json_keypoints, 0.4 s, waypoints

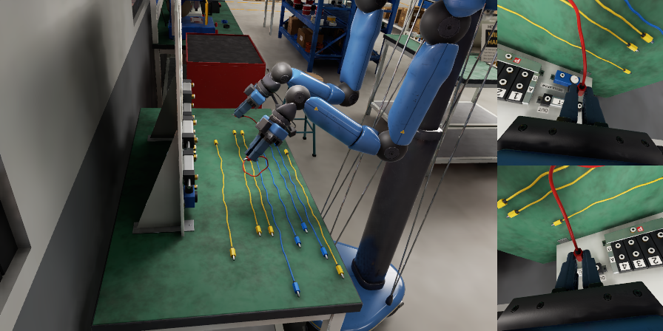R 524 -181 187, 63 -16 -76, 24 97 -1, 13. L 525 134 190, 60 20 -77, -31 95 0, 13. Base. Camera 729 1107 783, -17 -83 -54, -99 15 7
{"right": {"points": [449.0, -162.2, 278.9, 520.4, -197.6, 187.6, 528.3, -165.3, 187.4]}, "left": {"points": [452.2, 109.8, 282.8, 519.5, 149.8, 190.4, 529.9, 118.1, 190.3]}, "base": [0.0, 0.0, 0.000]}

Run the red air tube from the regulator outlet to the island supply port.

{"right": {"points": [473.6, -76.0, 271.9, 550.2, -90.5, 180.1, 551.3, -70.5, 180.1]}, "left": {"points": [476.5, 118.1, 273.0, 552.7, 132.9, 180.9, 553.9, 112.9, 180.9]}}
